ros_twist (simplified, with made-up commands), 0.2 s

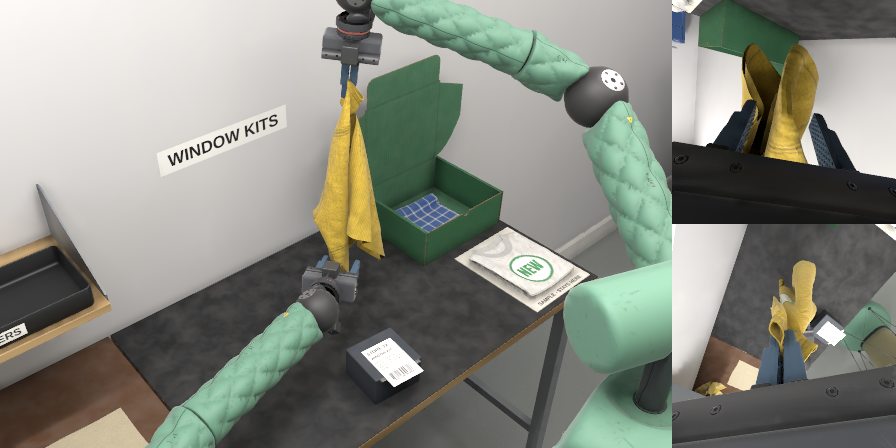R 854 -129 550, 6 6 -100, -72 -69 -9, 3. L 796 -57 177, 60 -77 -21, 79 61 1, 60. Base. Camera -199 735 1223, 63 -50 -59, -63 -78 -2

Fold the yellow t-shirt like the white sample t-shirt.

right_twist: {linear: {x: 0.000, y: 0.000, z: 0.000}, angular: {x: 0.00, y: 0.00, z: 0.00}}
right_gripper: {position: 0.000}
left_twist: {linear: {x: 0.055, y: -0.055, z: -0.024}, angular: {x: 0.00, y: 0.00, z: 0.00}}
left_gripper: {position: 0.060}
cmd_vel: {linear: {x: 0.000, y: 0.000}, angular: {z: 0.00}}
